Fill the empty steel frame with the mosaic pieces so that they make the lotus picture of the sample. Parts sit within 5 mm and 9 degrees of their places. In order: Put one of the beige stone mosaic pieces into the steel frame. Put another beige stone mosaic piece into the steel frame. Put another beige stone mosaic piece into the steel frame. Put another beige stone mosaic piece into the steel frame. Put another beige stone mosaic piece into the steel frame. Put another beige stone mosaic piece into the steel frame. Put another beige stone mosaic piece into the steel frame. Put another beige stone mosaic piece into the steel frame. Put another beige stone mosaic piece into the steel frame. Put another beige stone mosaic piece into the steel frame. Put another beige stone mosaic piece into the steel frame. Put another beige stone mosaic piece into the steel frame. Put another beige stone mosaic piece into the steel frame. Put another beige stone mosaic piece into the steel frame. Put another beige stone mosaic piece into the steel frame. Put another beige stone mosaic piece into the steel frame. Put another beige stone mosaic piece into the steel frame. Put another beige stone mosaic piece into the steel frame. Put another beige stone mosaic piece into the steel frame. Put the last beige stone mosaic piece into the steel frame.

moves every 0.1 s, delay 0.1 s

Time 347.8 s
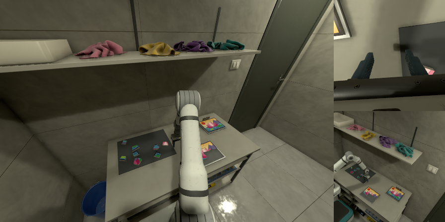C534 R521695405501600499406500467061e523558351

R447500521501498501500
R453500519
R468500513500499500500
R483500507
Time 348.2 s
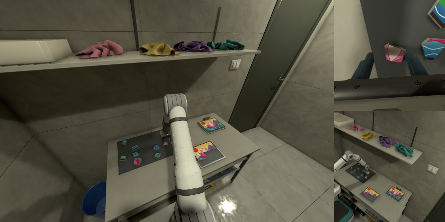C534 R500695413500600500407500464061e510563354

R494500503
hold
hold
R501504500
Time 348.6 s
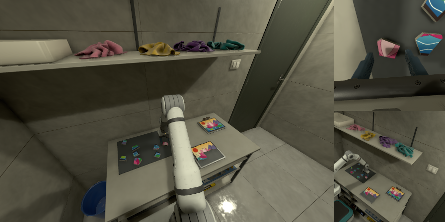C534 R497695415500600499407500464061e507565355

R500508500
R500513500
R499515500501500501500
R500514500
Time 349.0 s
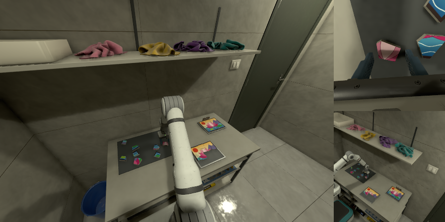C534 R497699415500600500407500464061e507567356

R500510499500500500500
R500505500
R500502500
hold
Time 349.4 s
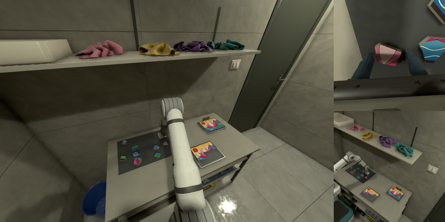C534 R497703414500600500407500464061e507570358

R500500500500500500485
hold
hold
hold
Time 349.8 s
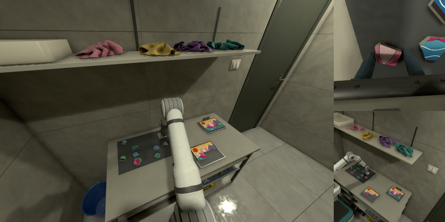C534 R497703415500600500407500464049e507570358

R500500499500500500495
hold
hold
hold
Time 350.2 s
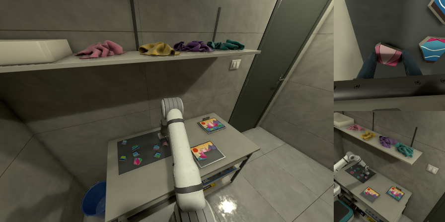C534 R497703414500600500407500464048e507570358

R500497500
R501492500
R504485499500503500500
R510480497500509500500
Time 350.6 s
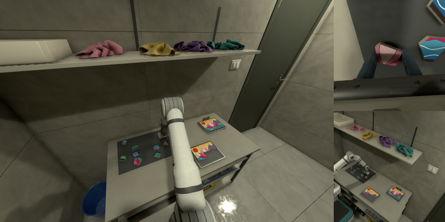C534 R497701414500600500407500464048e507569357

R520482494500518500500
R531488491500527500500
R538495489500533500500
R540498489500536500500
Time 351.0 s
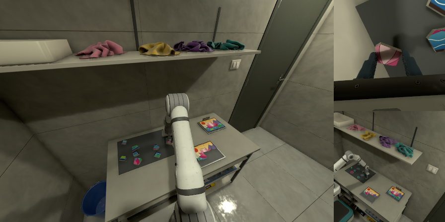C534 R507695411500600500400500494048e512563354

R540500488500537500500
R541500488500537500500
R541500488500537500500
R541500488500537500500
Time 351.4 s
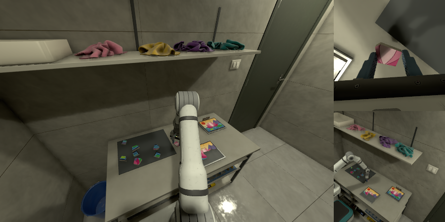C534 R524695406499600500412499547048e522560352

R541500488500537500500
R541499488500536500500
R541499488500536499500
R540499488500537499500
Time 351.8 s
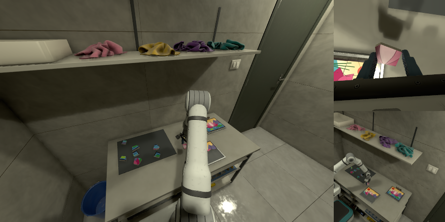C534 R542695401499600501449499586048e533558350

R540500488500537500500
R541500488500537500500
R541500488499537500500
R540500488499537500500
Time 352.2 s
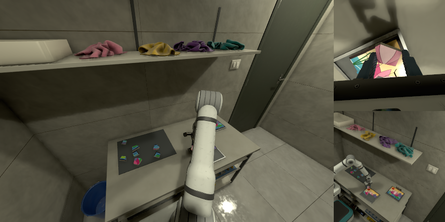C534 R559695396500600501502499600048e543557348

R540501488500537500500
R540502488500536499500
R538505489500534499500
R533508491500530500500
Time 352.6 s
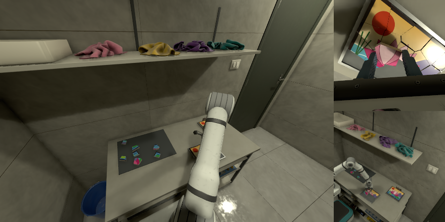C534 R576696391500600500553500584048e553558345

R523507494500520500500
R512504496500511499500
R504501499
R501500500
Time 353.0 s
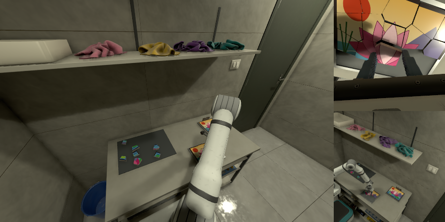C534 R584698388500600500574500567048e560561344

R500499500500500500500
R500499500
hold
R501501499500501500500
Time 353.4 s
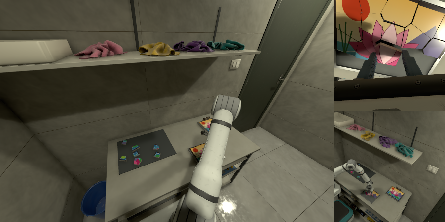C534 R585698389501600500574500567048e560561344

R502502498500502500500
R502504498
R501505500
R499505501
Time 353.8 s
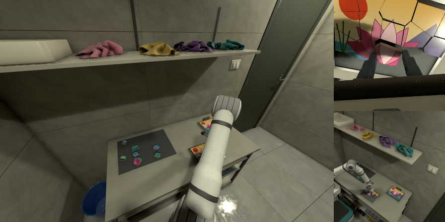C534 R585699388501600500575500566048e561561344

R497504502500499500500
R496503502
R497502501
R499502500
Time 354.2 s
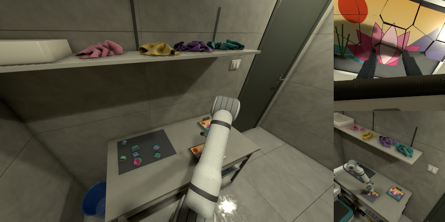C534 R584701389501600500575500566048e560563345

hold
R500501500500500500510
R500500500500500500507
hold
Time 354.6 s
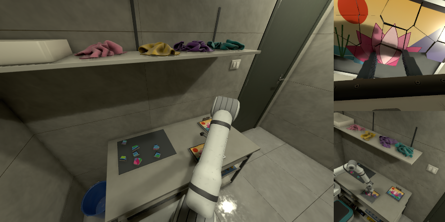C534 R584702389501600500575500566051e561563345

hold
hold
hold
R500497500
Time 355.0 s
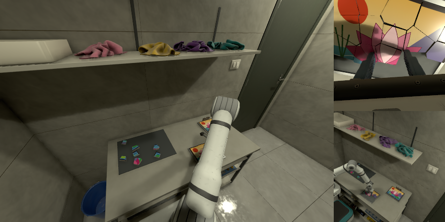C534 R584702389501600500575500566055e561563345

R498494500500499500500
R488488499500495500500
R476484497500490500500
R459485495500483500500
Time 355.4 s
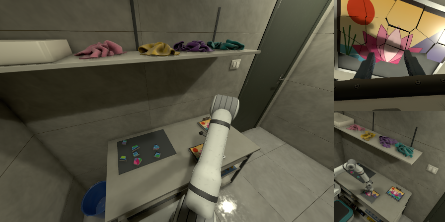C534 R580698388501600500571500570055e559561344

R446491494500478500514
R439496494500475501500
R437499493500474501500
R437500493500474500500
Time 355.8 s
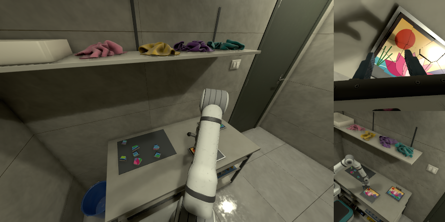C534 R558695386500600500545500589062e546554344

R436500494500474500500
R436500493500474501500
R437500493500474501500
R437500493500474501500
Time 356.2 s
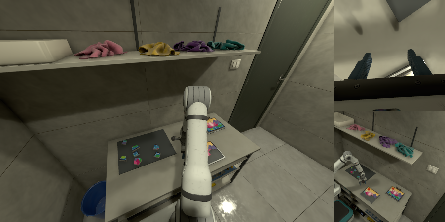C534 R531695383500600501507499600069e529551345

R437500493499474500500
R437500493499474500500
R436500494500474501500
R436500493500475501500
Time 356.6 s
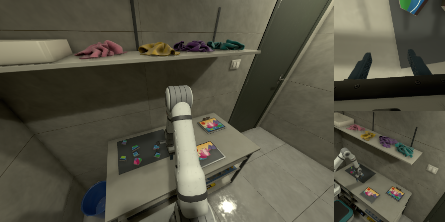C534 R504695380501600500469500595069e512550344

R437500493500475501500
R437500493500474501500
R437500494500474501500
R436499493499474500500
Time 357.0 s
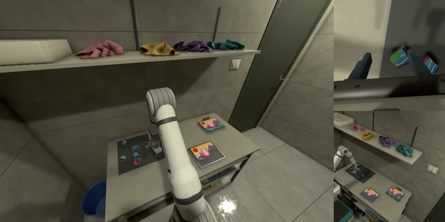C534 R477695377500600500435500576069e495551340

R437500494499475500500
R442500494500476501500
R449500494500479501500
R465500496500486501500
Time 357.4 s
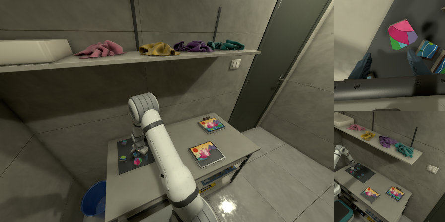C534 R451695375500600500412500548069e480555336

R481500498500492501500
R493500499
hold
hold
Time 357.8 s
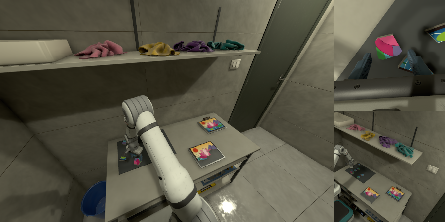C534 R443695374500600500408500538069e474557334

R501500501500500500500
hold
R501504500
R501508500
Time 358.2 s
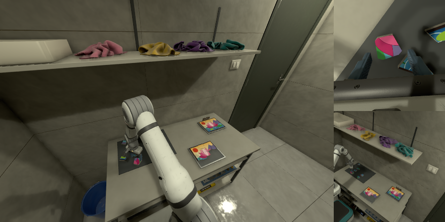C534 R443695374500600500408500538069e474557334

R500513500
R500515501
R500514500
R500510500
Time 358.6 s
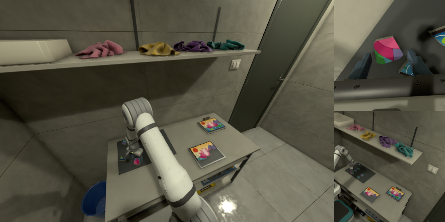C534 R444701374500600500408500539069e473561337

R500505500
R500502500
R500501500
R500500500500501500485
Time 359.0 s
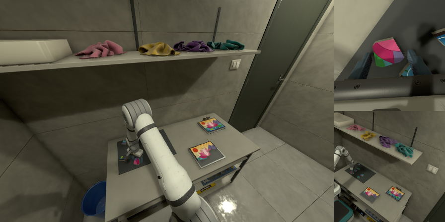C534 R444703374500600500408500539069e472563338

hold
R500499500500500500500
hold
R500500500500500500495
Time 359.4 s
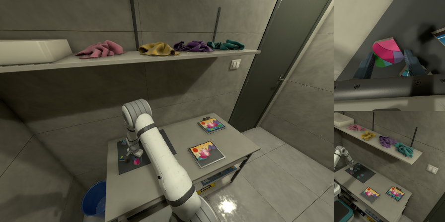C534 R444703374500600500408500539057e472563338

hold
hold
R500497500
R501492500
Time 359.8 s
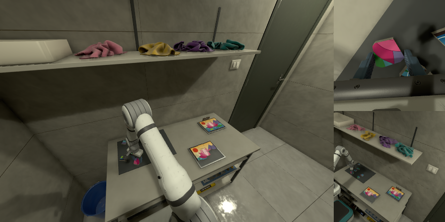C534 R444703374500600500408500539057e472563338

R507485500500501500500
R515480501500503500500
R532482504500506500500
R549488506500509500500
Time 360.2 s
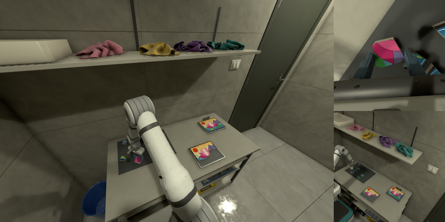C534 R448697375500600500409500542057e475558336

R560495507500511500500
R563498508500513500500
R564500508500513499500
R565500508500513499500
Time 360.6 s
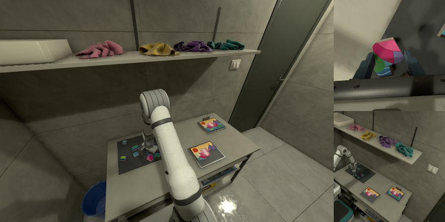C534 R473695378499600500418499557057e489552339

R566500507500512499500
R566500508500512499500
R565500508500513500500
R565500508500513500500
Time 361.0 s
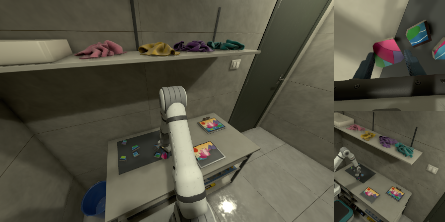C534 R501695381499600500429500571057e506551343

R565499508500513499500
R565499508500512499500
R565500508500512499500
R566500508500513499500
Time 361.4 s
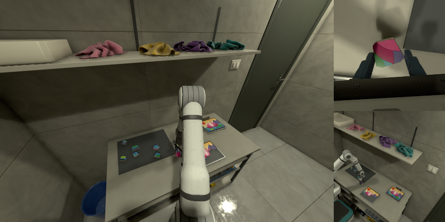C534 R529695384499600500444500583057e524551345

R566500508500513500500
R566499509500513500500
R565499509500513499500
R565500509500512499500
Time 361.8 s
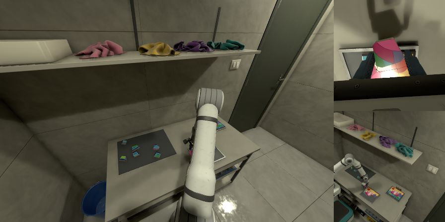C534 R556695387499600500461500592057e542553345

R565501508500512499500
R565502508500512499500
R560505507500512499500
R552507506500511500500
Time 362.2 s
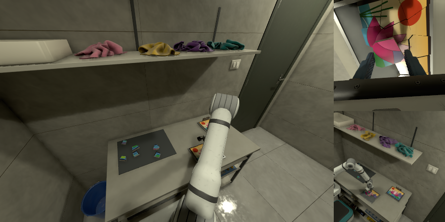C534 R584695391499600500478500598057e557559343

R536507505500507500500
R520504503500503499500
R507501501500501499500
hold
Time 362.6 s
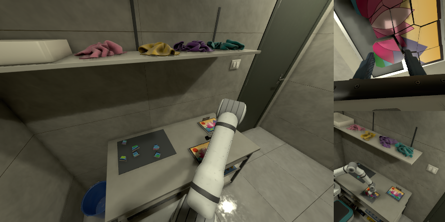C534 R597698392500600500487500599057e567565344

hold
hold
R499500500500500501500
R499501500500500504500
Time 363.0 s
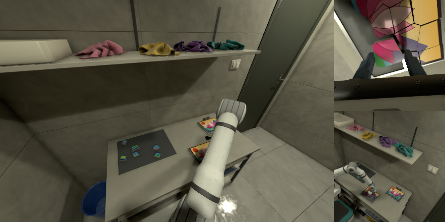C534 R597698392499600500487500599057e567565344

R500503500500500504500
R500504500
R499505501
R498505502
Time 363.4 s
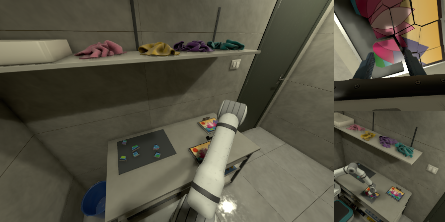C534 R597700392496600500487500599057e568567344

R498504502
R499503501
R500502500
hold
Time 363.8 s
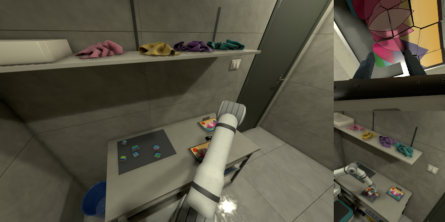C534 R597701393496600500487500599057e568568345

R500500500
hold
hold
R500500499500500500510
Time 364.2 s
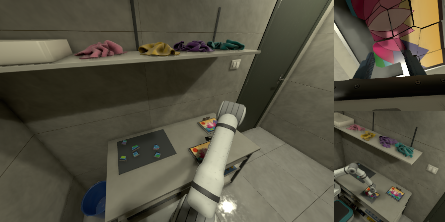C534 R597702393496600500487500599057e568569345

R500500499500500500506
hold
hold
hold
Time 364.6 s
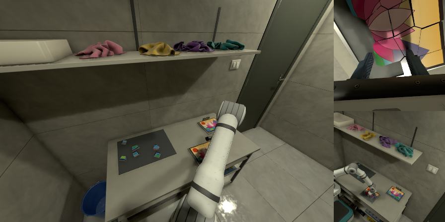C534 R597702393496600500487500599063e568569345

hold
R499497500
R497493501
R487488502500498500500
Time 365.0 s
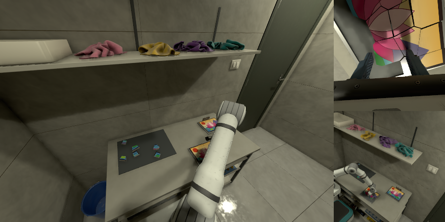C534 R596701393496600500487500599063e568568345

R474484503500495500500
R457486505500491500500
R443491507500487499487
R435496509500486499500
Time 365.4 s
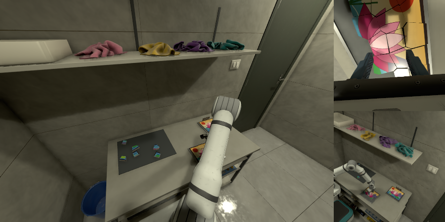C534 R583695395496600499478500598063e561563345

R432499509501486499500
R432500508501486499500
R432500508500486500500
R433499509500486500500
